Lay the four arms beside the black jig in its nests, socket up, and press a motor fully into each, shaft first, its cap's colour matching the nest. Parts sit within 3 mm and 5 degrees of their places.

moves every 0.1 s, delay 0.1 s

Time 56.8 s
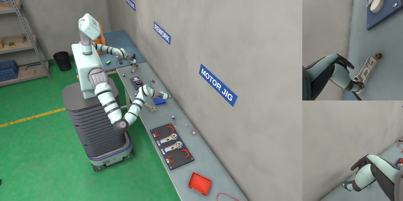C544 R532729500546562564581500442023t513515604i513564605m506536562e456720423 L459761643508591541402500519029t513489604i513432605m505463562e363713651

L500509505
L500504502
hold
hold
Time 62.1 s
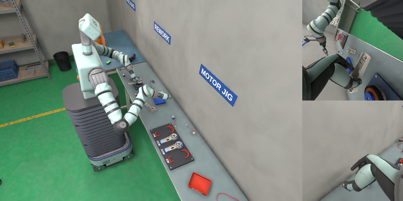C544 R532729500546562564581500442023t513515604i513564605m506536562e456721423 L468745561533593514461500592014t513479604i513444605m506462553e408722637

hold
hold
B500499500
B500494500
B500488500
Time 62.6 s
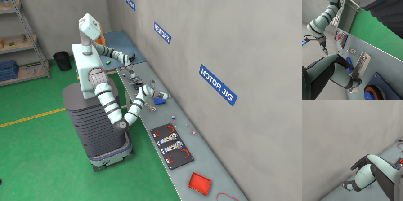C544 R532729500546562564581500442023t513515604i513564605m506536562e456721423 L468745561533593514461500592014t513479604i513444605m506462553e408722637

B500482500
B500475500
B500469499
B500464499
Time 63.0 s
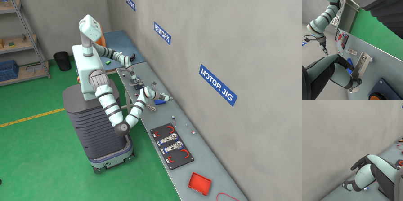C544 R535729493546562564581500442023t513515604i513564605m506536562e459721416 L471745555534593513461501592014t513479604i513444605m506462553e411722630

B500459500
B500454500
B500449499
B500444499
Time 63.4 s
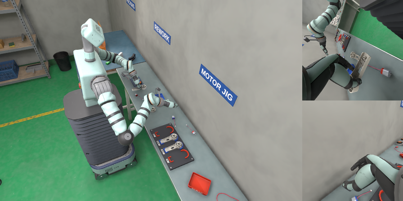C544 R542729476546562564581500442023t513515604i513564605m506536562e466721400 L478745538534593513461501592014t513479604i513444605m506462553e419722613

B499440499
B499437499
B500435499
B500432499
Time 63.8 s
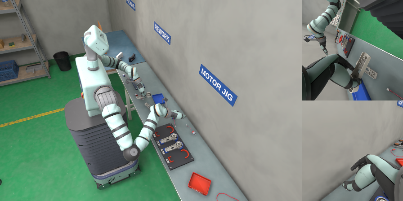C544 R553729452546562564581500442023t513515604i513564605m506536562e476721375 L489745514534593514461501592014t513479604i513444605m506462553e430722589

B500430500
B500429500
B500429499
B499429499
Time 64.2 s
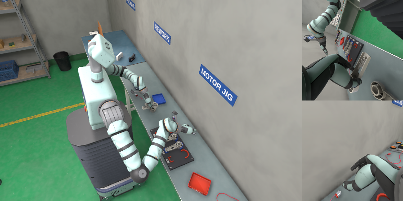C544 R565729423546562564581500441023t513515604i513564605m506536562e489721347 L502745485534593514461500592014t513479604i513444605m506462553e442722561

B499428499
B500429499
B500430499
B500433499
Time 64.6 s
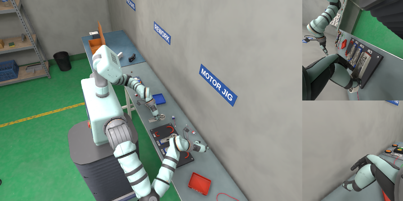C544 R577729393546562564581500441023t513515604i513564605m506536562e501720318 L514745456534593514462500592014t513479604i513444605m506462553e455722532

B500436499
B500438499
B500441500
B500446500
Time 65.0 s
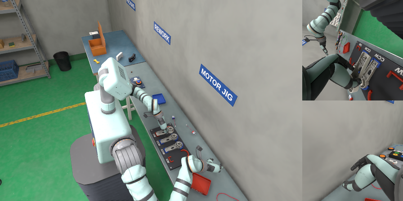C544 R589729366546562563581500441023t513515604i513564605m506536562e512721291 L526745429534593513462500592014t513479604i513444605m506462553e467722505

B500450499
B499455499
B499460500
B500466500
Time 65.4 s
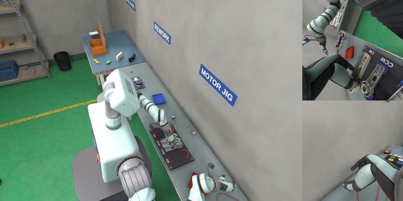C544 R598730345547562563581500441023t513515604i513564605m506536562e521721270 L535745408534593513462500593014t513479604i513444605m506462553e476722485

B500471500
B500477499
B500483499
B500489500
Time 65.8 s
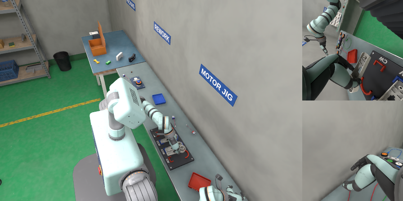C544 R603729333547562563581500441023t513515604i513564605m506536562e526721258 L540745396534593513462500593014t513479604i513444605m506462553e481722472

hold
hold
hold
hold
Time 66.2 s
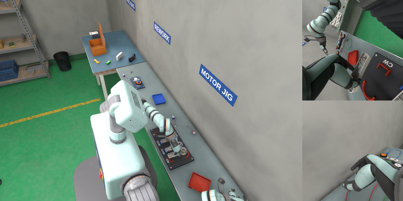C544 R604729331547562563581500441023t513515604i513564605m506536562e527721255 L541745393534593513462500593014t513479604i513444605m506462553e482722470

hold
hold
hold
hold
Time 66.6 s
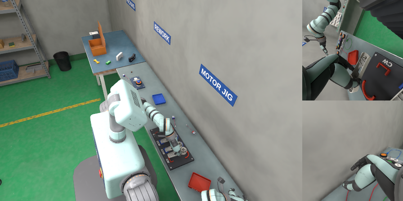C544 R604729331547562563581500441023t513515604i513564605m506536562e527721255 L541745393534593513462500593014t513479604i513444605m506462553e483722470

hold
L500506505500499500500
L500514509500498500500
L500515508
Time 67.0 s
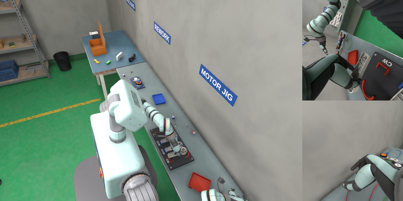C544 R604729331547562563581500441023t513515604i513564605m506536562e527720255 L542747394533593513462500592014t513479604i513444605m506462553e482722470

L499512504500499500500
L499508502
L499503501
hold
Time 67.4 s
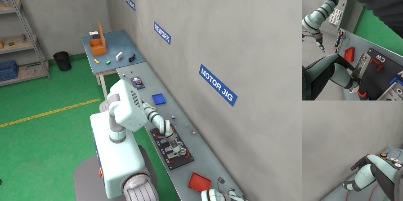C544 R604729331547562563581500441023t513515604i513564605m506536562e527720255 L542753397533593514460500592014t513479604i513444605m506462553e478725470

L499499500
hold
L499499500
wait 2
L499505500
L499511500
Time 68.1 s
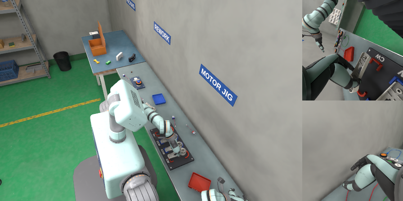C544 R604729331547562563581500441023t513515604i513564605m506536562e527721255 L542753397533593514460500592014t513479604i513444605m506462553e478725470

L499514501
L500515502500500501500
L503512502
L506507503
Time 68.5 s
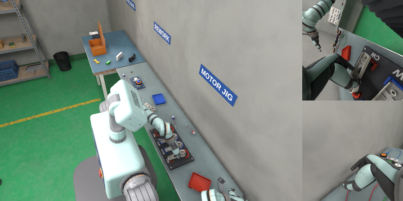C544 R604729331547562563581500441023t513515604i513564605m506536562e527721255 L542759397532594514460500592014t513479604i513444605m506462553e475727469

L507503504500499499500
L507500504
L505499503500500498500
L502499501501500497500
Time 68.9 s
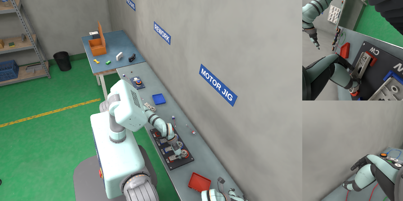C544 R604729331547562563581500441023t513515604i513564605m506536562e527721255 L545762398532594514459500591014t513479604i513444605m506462553e476727468

L500500501502500497500
L499501501502500496500
L499502500502500495500
L499502500501500495500
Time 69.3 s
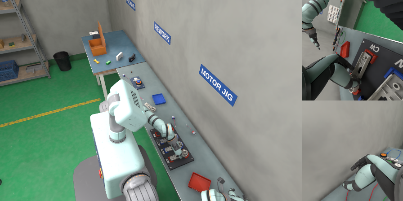C544 R604729331547562563581500441023t513515604i513564605m506536562e527720255 L546763399537592516460500591014t513479604i513444605m506462553e475728468

L498501500501500497500
L499501500
L499500500
L499499501500500499500
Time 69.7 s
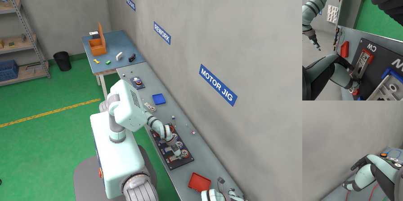C544 R604729331547562563581500441023t513515604i513564605m506536562e527721255 L546763398541589518460500591014t513480604i513444605m506462553e473730467

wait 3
Lt501493499i501506499
Lt500501500i500501500
Li500499500
Lt500502500i500499500
Lt500502500i500498500
Lt500503500i500497500
